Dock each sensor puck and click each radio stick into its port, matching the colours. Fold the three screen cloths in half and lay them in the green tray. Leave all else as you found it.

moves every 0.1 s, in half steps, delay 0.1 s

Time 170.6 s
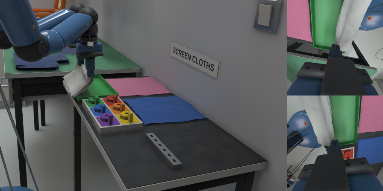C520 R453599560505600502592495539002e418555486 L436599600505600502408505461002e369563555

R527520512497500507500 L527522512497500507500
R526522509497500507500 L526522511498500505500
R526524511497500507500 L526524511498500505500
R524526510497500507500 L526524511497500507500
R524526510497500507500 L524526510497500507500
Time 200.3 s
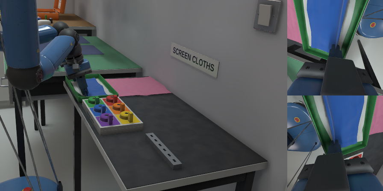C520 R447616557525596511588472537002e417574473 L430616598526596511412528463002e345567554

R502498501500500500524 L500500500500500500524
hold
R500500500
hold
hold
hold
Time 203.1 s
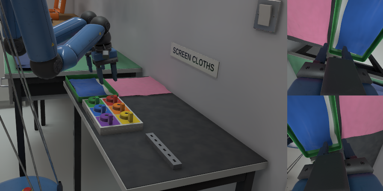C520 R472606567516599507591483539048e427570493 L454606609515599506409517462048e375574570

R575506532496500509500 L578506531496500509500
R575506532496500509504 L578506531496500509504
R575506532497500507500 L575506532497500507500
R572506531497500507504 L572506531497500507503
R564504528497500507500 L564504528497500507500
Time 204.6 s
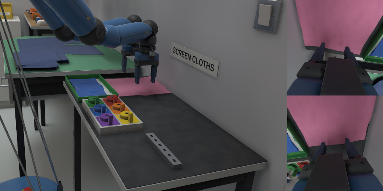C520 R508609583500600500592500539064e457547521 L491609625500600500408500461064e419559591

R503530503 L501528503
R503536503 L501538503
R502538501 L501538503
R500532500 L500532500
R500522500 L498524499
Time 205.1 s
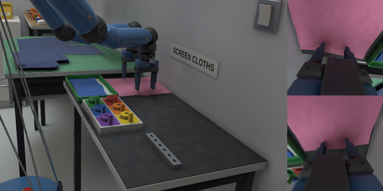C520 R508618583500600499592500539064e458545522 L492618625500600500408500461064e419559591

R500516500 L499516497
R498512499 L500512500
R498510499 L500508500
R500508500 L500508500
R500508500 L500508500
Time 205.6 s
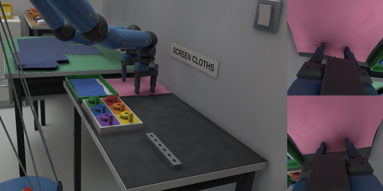C520 R508621583500600500592500539064e459544523 L492621625500600500408500461064e419559591

hold
hold
R500508500500500500492 L500508500500500500492
hold
hold
R500508500500500500504
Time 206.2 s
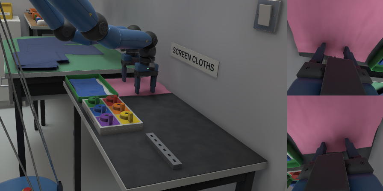C520 R508621583500600500592500539057e460544524 L491621625500600500408500461057e419559591

hold
hold
R500508500500500500492 L500508500500500500492
hold
hold
R500508500500500500504
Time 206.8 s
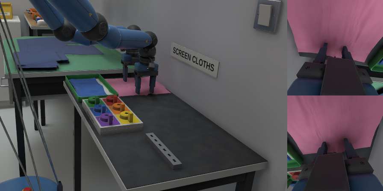C520 R508621583500600500592500539050e460544524 L491621625500600500408500461050e419559591

hold
hold
R500508500500500500492 L500508500500500500493
hold
hold
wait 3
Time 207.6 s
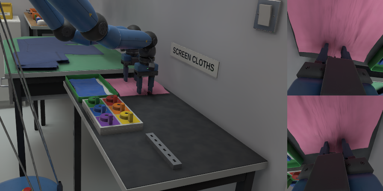C520 R508621584500600500592500539043e459544524 L491621625500600500408500461043e419559591

R501508498500500500493 L500508500500500500492
hold
hold
hold
R502508501500500500492 L501508503499500502492
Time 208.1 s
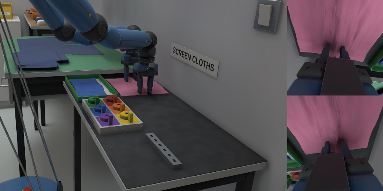C520 R508621583500600500592500539036e459544523 L491621625500600500408500461036e419559591

hold
hold
L500508500
R503508499500500500493 L500508500500500500494
hold
R501508498500500500492 L500508500500500500492
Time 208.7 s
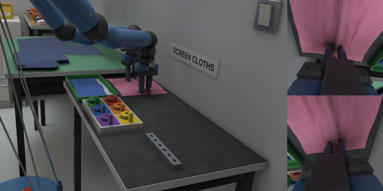C520 R508621584500600500592500539023e459544524 L492621625500600500408500461023e419559591

hold
hold
R500508500500500500492 L499508502499498502492
R500508500500500500492 L499508502499498502492
L497508501500500500495
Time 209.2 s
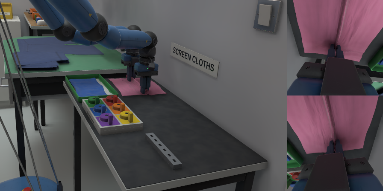C520 R508621584500600500592500539007e459544523 L492621625500600500408500461005e419559591

hold
hold
hold
hold
L500508500
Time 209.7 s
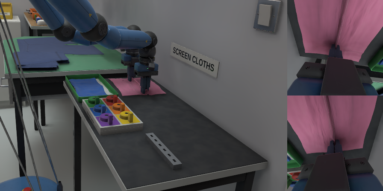C520 R508621584501600500592499539007e459544523 L492621625501600500408501461002e419559591

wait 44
R501500498 L500500500
R501490498 L500492500
R501478498 L500478500
R498466499500500500495 L498464499
R498456499 L498454499
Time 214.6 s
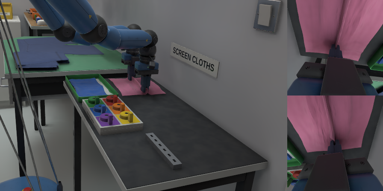C520 R509619584500600500592500539004e459545522 L492619625500600500408500461002e419559591

R498452499 L498450499
R498450499501500498500 L500448500501500498500
R498448499502500494500 L498448499502500494500
R498448499505500489500 L496448498505500489500
R499448497506500485500 L496448498506500485500
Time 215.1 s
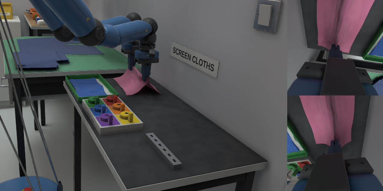C520 R508606583502600501592497539002e456548520 L491606625502600501408503461002e418560591

R497448497507500483500 L496448498507500483500
R494448498505500483500 L496448498507500483500
R493450497505500483500 L491452496507500483500
R486454492507500483500 L483456493505500483500
R473466486506500485500 L472466488504500486500
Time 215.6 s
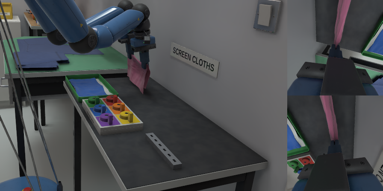C520 R507591583518598507590481539002e451554516 L490591624518598508410519462002e412563588

R464478482505500489500 L463476484505500489500
R459488480504500491500 L456488481506500492500
R455496478501500492500 L455496478503500493500
R455500478501500492500 L457500479503500493500
R459502480503500493500 L458500482503500493500
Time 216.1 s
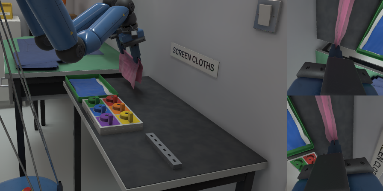C520 R497586578528595512588470537002e441562509 L480586619528595511412530463002e401569583

R462502482503500493500 L461500483503500493500
R465500485503500493500 L465500485503500493500
R471500487502502494500 L471502487502500494500
R477500488502500496500 L476500490502500496500
R482500490502500496500 L482500492502500496500
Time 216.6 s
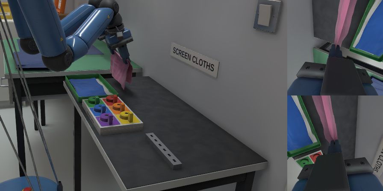C520 R487586574534593515586463536002e433567502 L470586615534593514414537464002e388572577

R487502494 L485500494
R493500497
hold
hold
hold
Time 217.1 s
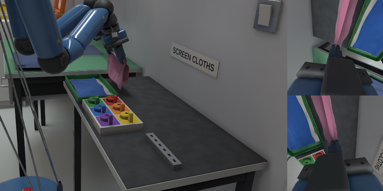C520 R484586572536592515585461536002e431568499 L467586614536592515415539464002e384573575

hold
hold
hold
hold
hold
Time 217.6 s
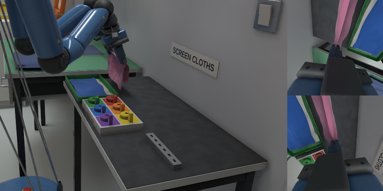C520 R484586572536592515585461536002e431568499 L467586614536592515415539464002e384573575

hold
hold
hold
hold
hold
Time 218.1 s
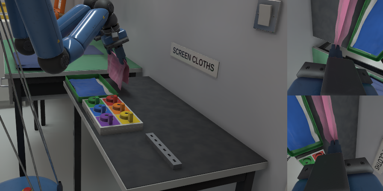C520 R484586572536592515585461536002e431568499 L467586614536592515415539464002e384573575

hold
hold
R496506498 L494508498
R491516496 L491516496
R485522494 L485522494
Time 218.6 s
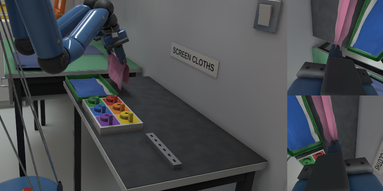C520 R484586572536592515585461536002e431568499 L466587613536592515415539464002e383573575

R480524491 L480524491
R474522489 L473522491
R469518487 L468518488
R468514484499500502500 L467516486
R468514484 L467512486499500502500
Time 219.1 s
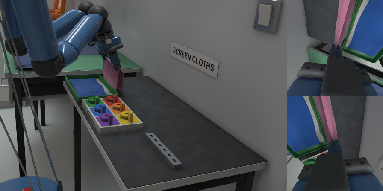C520 R478592570536592515585461536002e427570494 L460593611536592515415539464002e375574570

R467514486 L467512486
R467514486499500502500 L467514486499500502500
R467516486 L466516488501500503500
R467516486498500504500 L466516488498500504500
R467518486 L467518486498500504500
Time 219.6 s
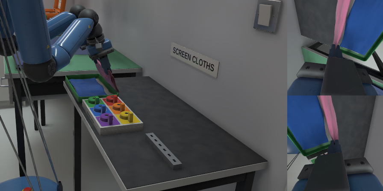C520 R469597566534593515586463536002e423572487 L451597607534593514414537464002e365573566

R469518487498500504500 L469518487
R471520486 L469520487498500504500
R471522486497500503500 L469522487
R471524486497500503500 L472524488498500504500
R472526488498500504500 L472526488
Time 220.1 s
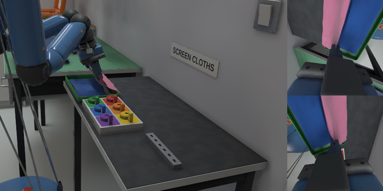C520 R460602562531594513587466537002e420573482 L443602603531594513413534463002e356571561

R474526489498500504500 L472526488498500504500
R474528489498500504500 L474526489498500504500
R476526490 L475528492
R478526491499500502500 L477526492501500503500
R482524490 L482522492
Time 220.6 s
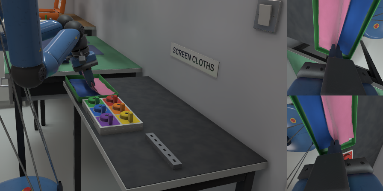C520 R453609559528595512588469537002e418573477 L435610600529595511412531463002e349569557

R485520494499500502500 L485520494499498502500
R489514495 L489514495
R492510494 L491510496
hold
R498502499
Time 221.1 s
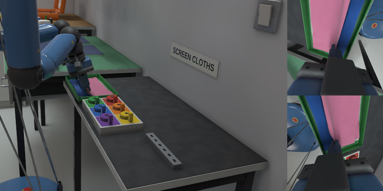C520 R449614557527596511588471537002e417574474 L432614599527596511412530462002e345567555

L499500502
hold
R500498500500500500524 L500500500500500500524
hold
hold
hold
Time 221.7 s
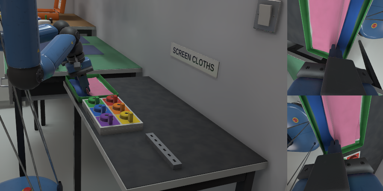C520 R449615557527596511588471537002e417574473 L431615599527596511412530462002e345567555

hold
hold
hold
hold
R498490499 L498492499
R494478498 L496484498
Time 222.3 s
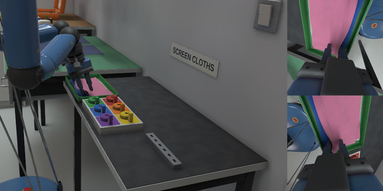C520 R449614557527596511588471537026e417574473 L431614599527596511412530462026e345567555

R491466496 L493476497
R490458493500500500505 L491470496
R498456488 L493466497
R512458481500500500514 L496462500500500500511
R523464477 L503462503
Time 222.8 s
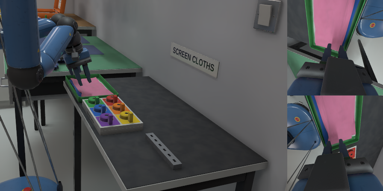C520 R448604555527595512588470537026e417574474 L429607598527595512412530462026e344567554

R528468475500500500518 L510464507499500502522
R533470475 L514468508
R533470475498500499507 L515470511500500500513
R529472478 L515474511
R524476480500500500503 L514478508500500500504
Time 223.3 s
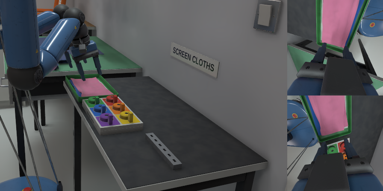C520 R456595548527596512588471537057e417574473 L432598600527596511412529462056e350569557

R518482484 L509484504
R514488488 L507488503
R507494494
hold
hold
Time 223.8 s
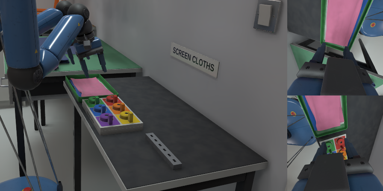C520 R459592545527596512588471537060e418574473 L434594601527596511412529462060e355571559

B499500500
L500498500 B492500500
B478500500
B463500500
B451500500
B444500500
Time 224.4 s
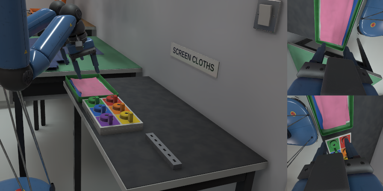C520 R450592541526596512588471537060e410574469 L425595597526596511412528462060e347571556

B443500500
B448500500
B458500500
B472500500
B487500500
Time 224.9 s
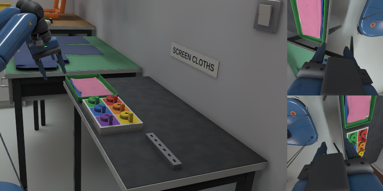C520 R423591529527595512588470537060e383574458 L398594585527596512412530462060e320571545

hold
hold
hold
hold
hold
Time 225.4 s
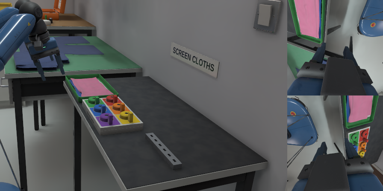C520 R423592529527596512588471537060e380574457 L398595586527596511412529462060e318571543

hold
hold
hold
hold
hold
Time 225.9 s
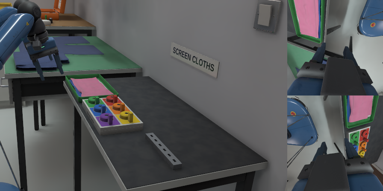C520 R422592529527596512588471537060e380574457 L397594585527596511412529462060e317571543

hold
hold
hold
hold
hold
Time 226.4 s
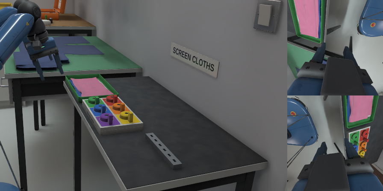C520 R422592529527596512588470537060e380574457 L397594585527596511412529462060e317571543

hold
hold
hold
hold
hold
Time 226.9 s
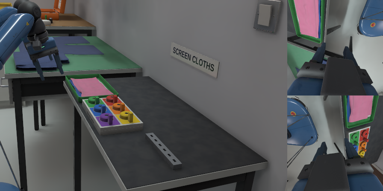C520 R422592529527596512588470537060e380574457 L397594585527596511412529462060e317571543

hold
hold
hold
hold
hold
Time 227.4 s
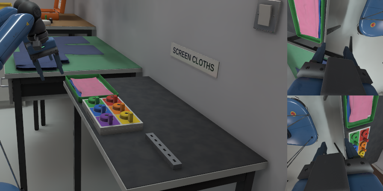C520 R422592529527596512588471537060e380574457 L397594585527596511412529462060e317571543

done
